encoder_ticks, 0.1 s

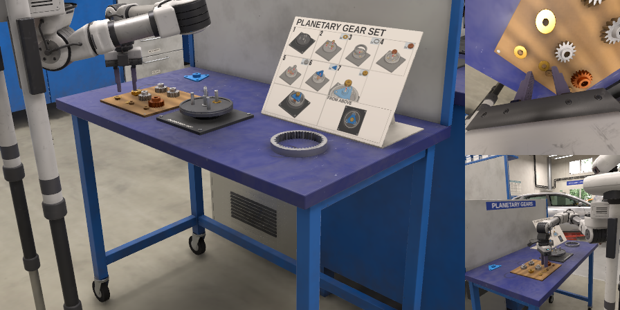R joints 42 101 -86 142 -81 84 -140, 502 148 58, 0 0 -100, 87 -50 1, 36. Torso joints 585. Base. Camera -322 -1540 549, 54 75 -37, 80 -60 -4
2526,3197,1065,3661,1131,3002,449,36,585,0,0,2048

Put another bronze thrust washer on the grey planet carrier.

2527,3194,1057,3661,1123,3000,440,36,584,0,0,2048
